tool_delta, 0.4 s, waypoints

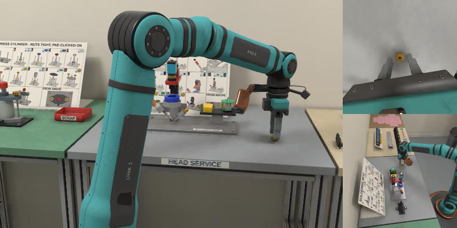R 339 438 1269, 0 100 0, -1 0 -100, 40. Camera 468, 0 28 96, 100 0 0

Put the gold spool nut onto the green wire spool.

R500499513
